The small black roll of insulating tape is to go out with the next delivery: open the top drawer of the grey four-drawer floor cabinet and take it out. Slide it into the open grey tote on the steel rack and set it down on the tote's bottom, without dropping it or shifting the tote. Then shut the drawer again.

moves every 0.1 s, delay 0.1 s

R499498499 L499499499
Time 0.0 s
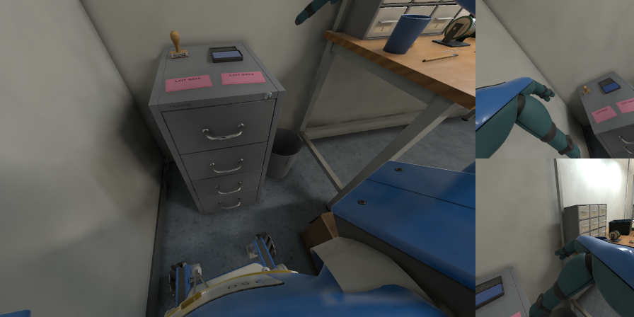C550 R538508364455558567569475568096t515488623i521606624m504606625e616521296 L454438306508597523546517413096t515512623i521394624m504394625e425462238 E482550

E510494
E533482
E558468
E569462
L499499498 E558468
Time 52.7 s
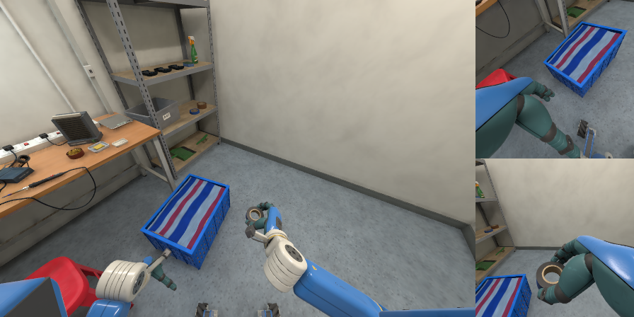C540 R513623329448567552566493575055t514512624i521580625m504582624e595620253 L437658293541591493574463443096t515512623i521394624m504394625e427620200 E500540

B523471518
B526468520
B528465522
B529462523
B532459525
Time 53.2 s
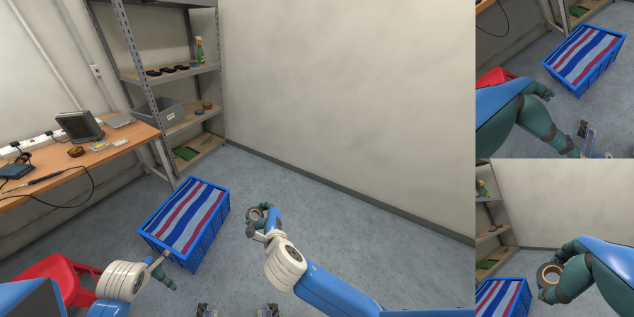C540 R513623329448567552566493575055t514512624i521580625m504582624e593620251 L437658293541591493574463443096t515512623i521394624m504394625e425620199 E500540

B534457527
Rt503525496i500485498 B536455528
B538453529
B540451531
B540449532
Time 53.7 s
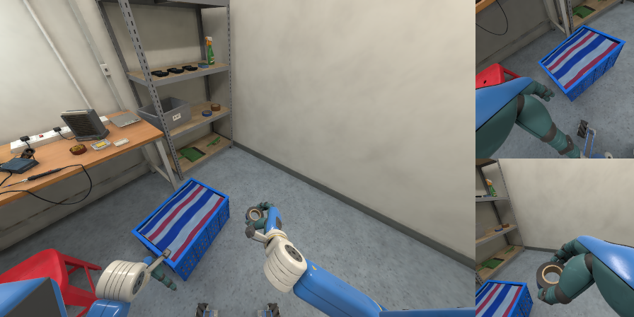C540 R513623329448567552566493575055t514512624i522580625m504582624e595620255 L437658293541591493574463443096t515512623i521394624m504394625e428620201 E500540

B542447533
B543446534
B544445535
B545443535
B547442536
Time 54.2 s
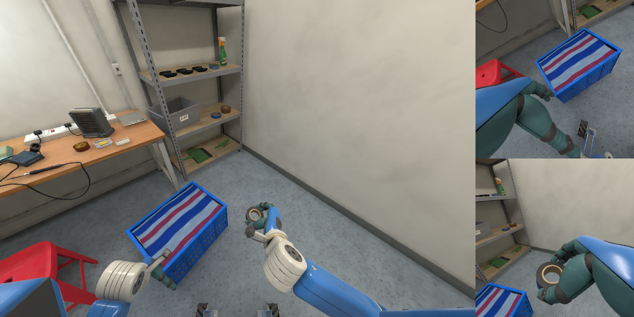C540 R513623329448567552566493575055t514512624i522580625m504582624e593620251 L437658293541591493574463443096t515512623i521394624m504394625e425620200 E500540

B547443536
B547443536
B547441537
B547441537
B547441537
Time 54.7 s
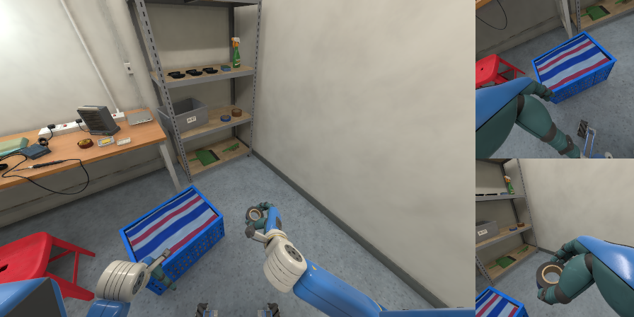C540 R513623329448567552566493575055t514512624i522580625m504582624e596620255 L436658293541591493574463443096t515512623i521394624m504394625e429620201 E500540

B546443536
B546443536
B546443535
B545444535
B543446534
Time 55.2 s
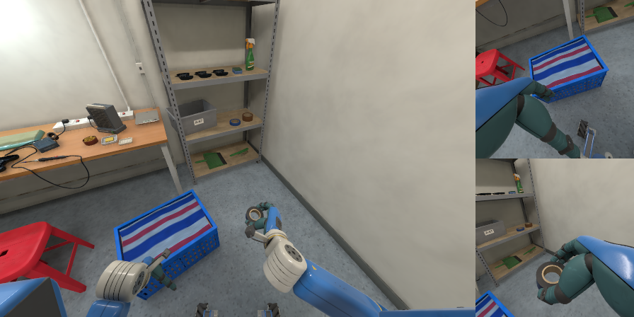C540 R513623329448567552566493575055t514512624i522580625m504582624e595620255 L436658293541591493574463443096t515512623i521394624m504394625e428620201 E500540

B543447533
B542448532
B540450531
Rt503526496i498485498 B538452530
B536454529
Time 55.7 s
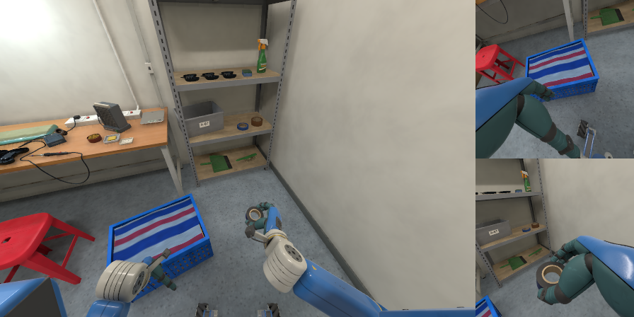C540 R513623329447567552566493575055t514512624i522580625m504582624e595620254 L436658293541591493574463443096t515512623i521394624m504394625e427620200 E500540

B534457527
B533458526
B531461524
B529464522
B526467521
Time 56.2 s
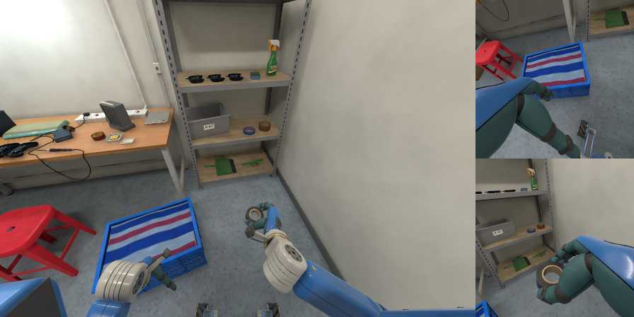C540 R513623329447567552566494575055t515512624i520581625m504582624e594620253 L436658293541591493574463443096t515512623i521394624m504394625e426620200 E500540

B523470519
B521472517
B519476515
B516479513
B513483511
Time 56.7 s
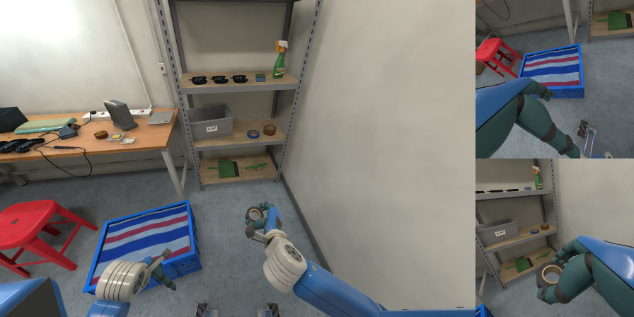C540 R513623329447567552566494575055t515512624i520581625m504582624e593620252 L436658293540591493574463443096t515512623i521394624m504394625e425620200 E500540

B511486509
B509489506
B505493504
B502497502
hold
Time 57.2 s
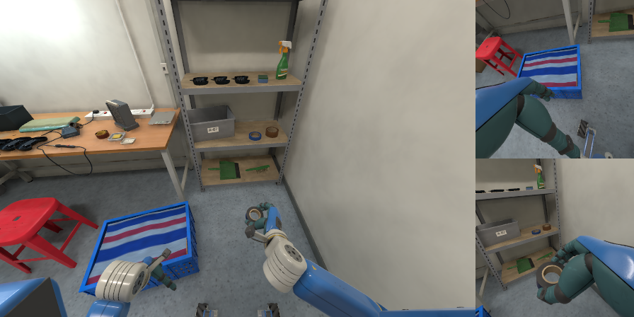C540 R512623329447567552566494575055t515512624i520581625m504582624e592620250 L436658292540591493574463443096t515512623i521394624m504394625e424620199 E500540

Rt501525496i500484498m501491499
hold
hold
hold
hold
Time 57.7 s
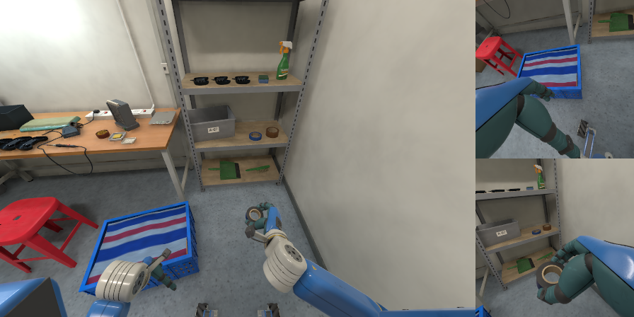C540 R513623329448567552566493575055t515512624i521581625m504582625e593620251 L436658293541591493574463443096t515512623i521394624m504394625e425620199 E500540

B503499501
B510496503
B521491507
B531487510
B540483513
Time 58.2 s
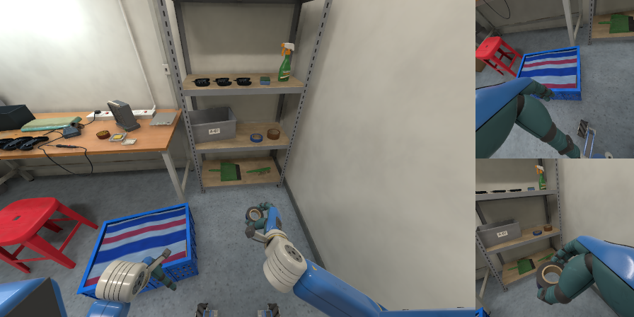C540 R513623329448567553566493575055t515512624i521581625m504582625e594620252 L437658293541591494573463443096t515512623i521394624m504394625e426620200 E500540

B548480515
B554478517
B558477519
B560476520
B561475520
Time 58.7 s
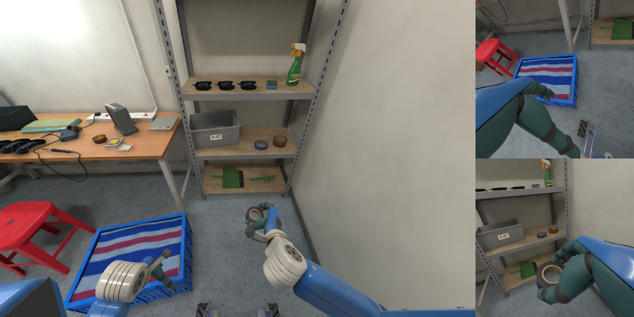C540 R513623329448567552566493575055t515512624i521581625m504582625e593620251 L436658293541591494574463443096t515512623i521394624m504394625e425620200 E500540

B559476519
B556477518
B551479516
B545481514
B537485512
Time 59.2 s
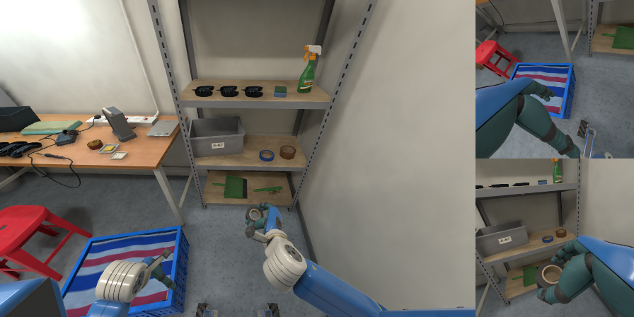C540 R513623329447567552566494575055t515512624i521581625m504582625e591620248 L436658292540591493574463443096t515512623i521394624m504394625e423620197 E500540

B526489509
B516493505
B507497502
B505500501
B511501501
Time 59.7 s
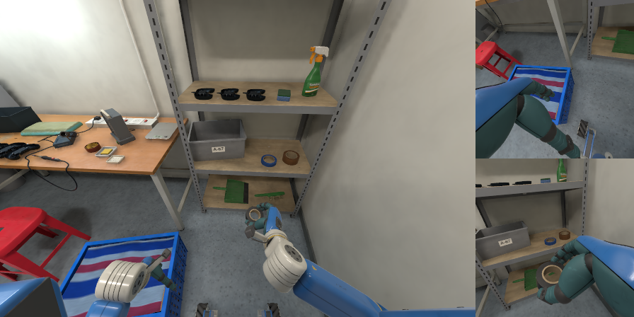C540 R512623329447567552566493575055t515512624i521581625m504582625e592620251 L436658293541591493574463443096t515512623i521394624m504394625e424620200 E500540

B519501502
B528502503
B536502504
B542502504
B548503505
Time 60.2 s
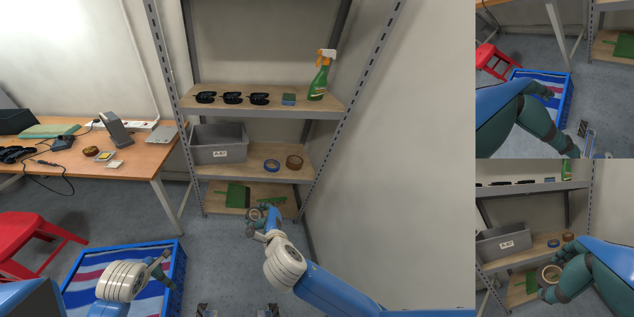C540 R513623329448567552566493575055t515512624i521581625m504582625e593620251 L436658293541591493574463443096t515512623i521394624m504394625e425620200 E500540

B554504506
B559504507
B563504507
B567504507
B569505507
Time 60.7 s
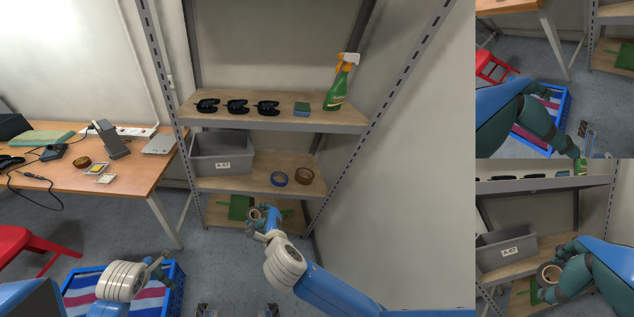C540 R513623329448567552566493575055t515512624i521581625m504582625e593620247 L436658293541591493574463443096t515512623i521394624m504394625e425620196 E500540

B570505507
B570505507
B570504508
B568504508
B566504507
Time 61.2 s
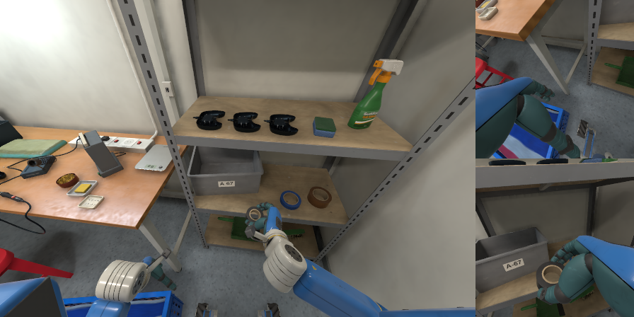C540 R513623329448567552566493575055t515512624i521581625m504582625e593620251 L436658292541591493574463443096t515512623i521394624m504394625e425620199 E500540

B562504506
B556504506
B552504506
B546503505
B539502504
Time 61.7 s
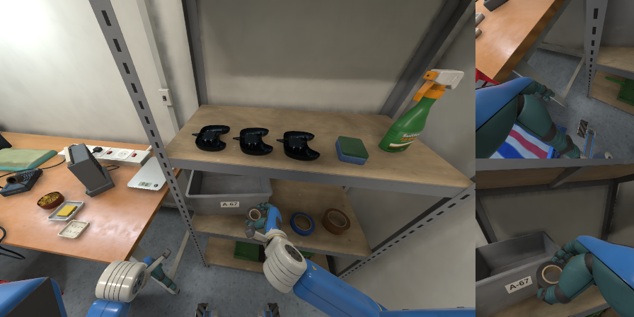C540 R513623329448567552566493575055t515512624i521581625m504582625e593620248 L436658292541591493574463443096t515512623i521394624m504394625e425620197 E500540

B532502503
B524501502
B517501502
B508501501
hold
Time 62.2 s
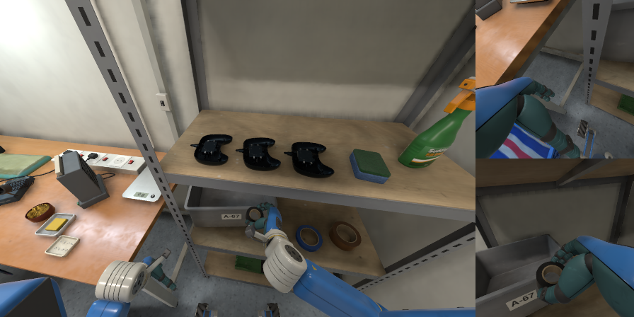C540 R513623329447567552566494575055t515512624i521581625m504582625e593620250 L436658292541591493574463443096t515512623i521394624m504394625e425620198 E500540

hold
R500499498 L500499499
R500505500e500506500 L500505500e500506500
R500513501e500514501 L500513500e500515500
R500520500e500521500 L500520499e500521500
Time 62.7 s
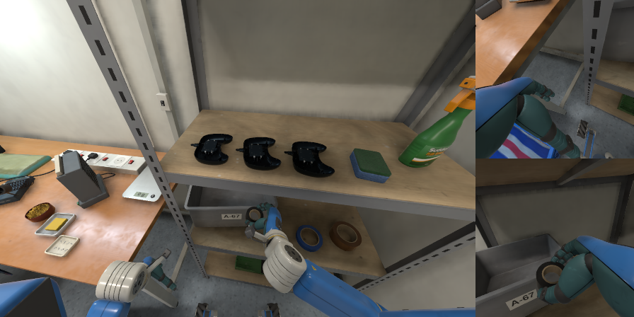C540 R513624329447567552566493575055t515512624i521581625m504582625e593619251 L436659293541591493574463443096t515512623i521394624m504394625e425619199 E500540

R500523499e500522498 L500524499e500522500
R500523499e501521497 L500524499e501521499
R500521499e500521499 L500521499e500521500
R501514499e500520503 L500514500e499521502
hold
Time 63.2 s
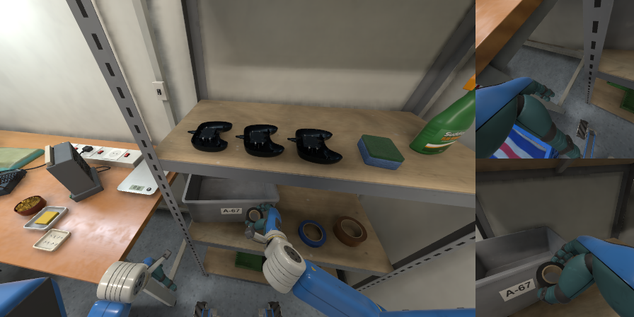C540 R513624329448567552566493575055t515512624i521581625m504582625e593620251 L436659293541591493574463443096t515512623i521394624m504394625e425620199 E500540

hold
hold
R500500499
hold
R499498502
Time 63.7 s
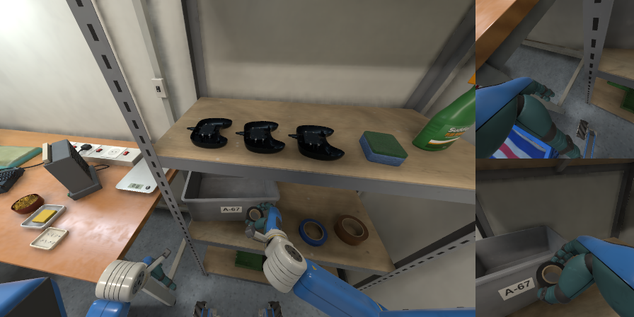C540 R513623329448567552566493575055t515512624i521581625m504582625e593620251 L436658293541591493574463443096t515512623i521394624m504394625e425620200 E500540

R494492513
R488486525500499500500
R483482537500498500500e481499540
R482482544499497499500e480494546
R482487547498494497500e483489546
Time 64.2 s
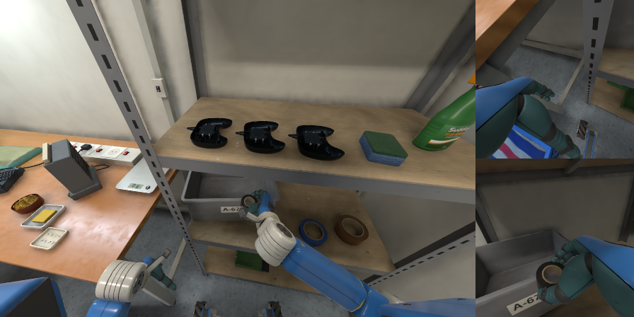C540 R506617344447568550564494577055t515512624i521581625m504582625e585620267 L436658293541591493574463443096t515512623i521394624m504394625e425620199 E500540

R483494546497491494500e489485542
R487503540496488492500e496482536
R491511534495487491500e503482529 L501499499
R494515530495486491500e503482526
R494516529495486491500e501481525
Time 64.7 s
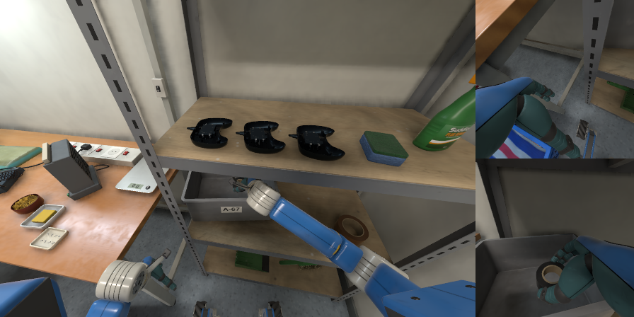C540 R499620364448579533545493589055t515512624i521581625m504582625e582610285 L436658293541591493574463443096t515512623i521394624m504394625e425620199 E500540

R494516529495486491500
R493517528495486490500
R493518526496486491500
R493519523497486492500
R493522519498486493500
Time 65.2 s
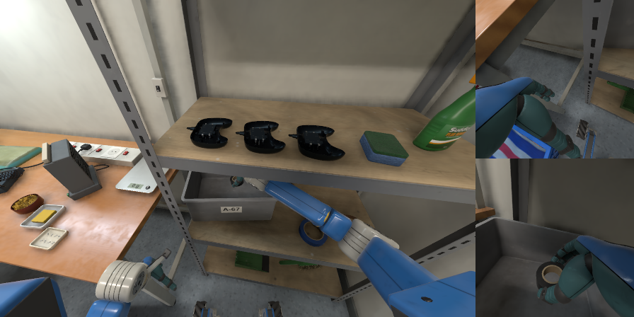C540 R496631379456589513520495598055t515512624i521581625m504582625e579601297 L436658292541591493574463443096t515512623i521394624m504394625e425620199 E500540

R493524517499485493500
R493526515499485494500
R494526513499486495500
R493527511500486495500
R492527511500485495500
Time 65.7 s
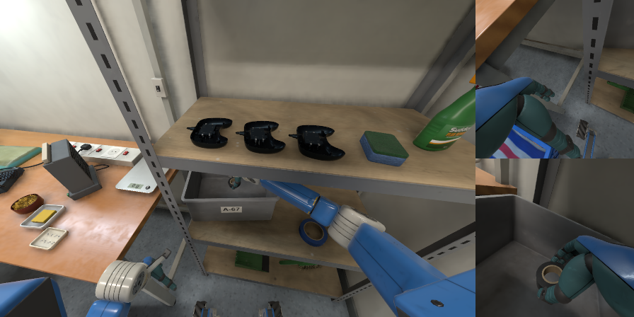C540 R492646386465594500492497600055t515512624i521581625m504582625e572596304 L436658292541591493574463443096t515512623i521394624m504394625e425620199 E500540

R493527511500486495500
R493527511501487495500
R494527510501488495500
R495525508501490496500
R497520505501494498500
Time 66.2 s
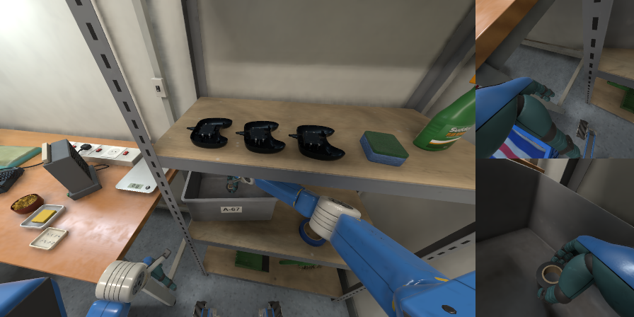C540 R489661392474596493469498595055t515512624i521581625m504582625e558593309 L436658292541591493574463443096t515512623i521394624m504394625e425620199 E500540

R499516501
R500511500
R501508499500500499500
hold
L500499500
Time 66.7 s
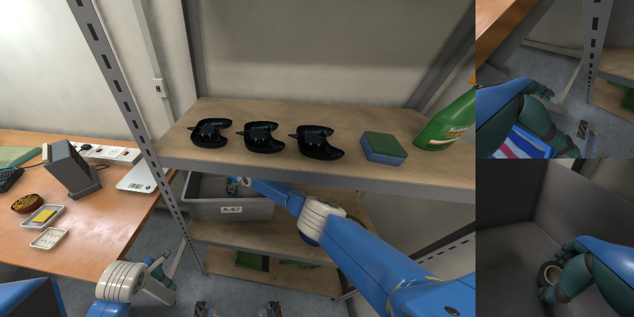C540 R488667393475597493466498594053t515513624i521579625m505582625e552593309 L436658293541591493574463443096t515512623i521394624m504394625e425620199 E500540

R501501499t500524496i500487498m500490497
hold
hold
R501500499t501517498i500491499m500493499
R501499499t501505500i500497500m500498500
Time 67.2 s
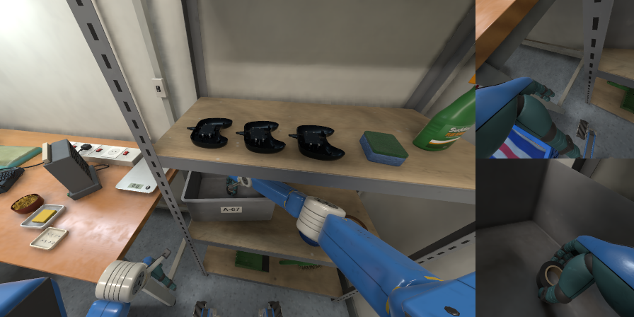C540 R488667393475597493466498594054t514511624i522579625m504583625e552593308 L436658293541591493574463443096t515512623i521394624m504394625e425620199 E500540

Rt500499500i500501500m500501500
R500498499t500497500i499504500m500503500
Rt500495500i499507500m500505500
R501497499t501487500i500514500m500513500
R501495499t501490500i500511500m500509500
R501492498500501501500t501495500i500506500m500504500
R502484497500503502500e516497502
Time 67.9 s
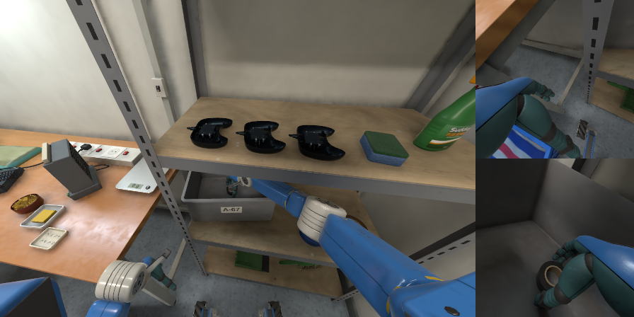C540 R488666393475597493467498594079t515500624i521593625m504594625e554593308 L436658292541591493574463443096t515512623i521394624m504394625e425620199 E500540

R503476495500505502500
R505469492500508503500
R506465489500512505500
R508464487500514506500
R509466485500515506500
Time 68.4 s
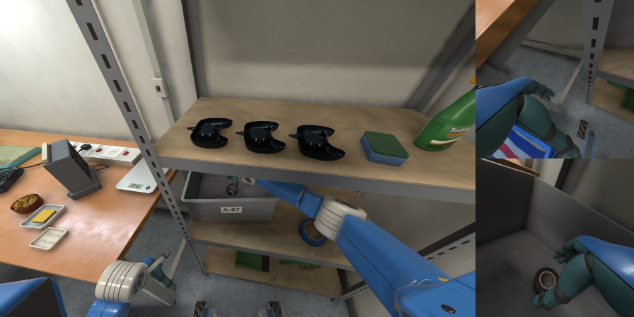C540 R490652389469595498482496598078t515500624i521594625m504594625e569594306 L436658292541591493574463443096t515512623i521394624m504394625e425620199 E500540

R509466484500516506500
R509466484500517506500
R509468482500516507500e516507489
R509470480501516507500e515508488
R509472477503516508500
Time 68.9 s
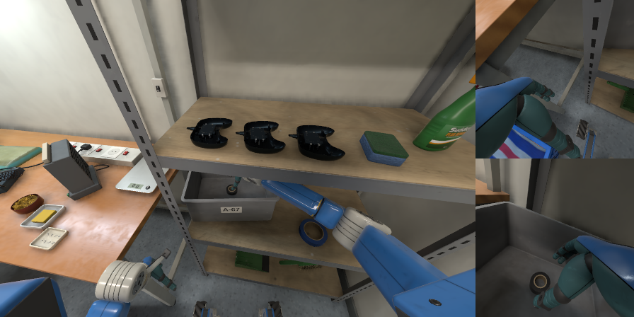C540 R495635381459591509512495599078t515500624i521594625m504593625e579598300 L436658292541591493574463443096t515512623i521394624m504394625e425620199 E500540

R509474474504515509500
R508479471504514509500
R507481470505514509500
R507481469505514510500e504518476
R507481467505514510500e502518475
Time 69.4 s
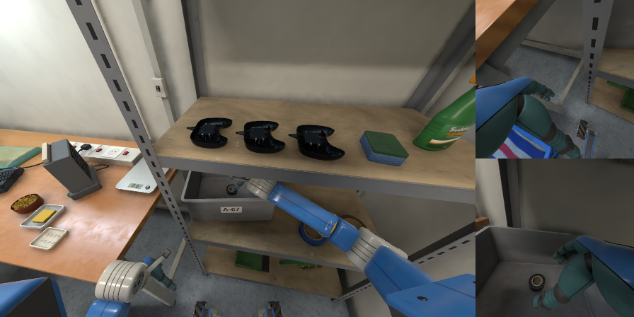C540 R499622367449581529540492591078t515500624i521594625m504593625e584608287 L436658293541591493574463443096t515512623i521394624m504394625e425620199 E500540

R508483466506514510500e500518474
R509485464506514510500e499519472
R513490457504512508500e503518467
R516498452503509505500e509515462
R518505452502506503500e516510459
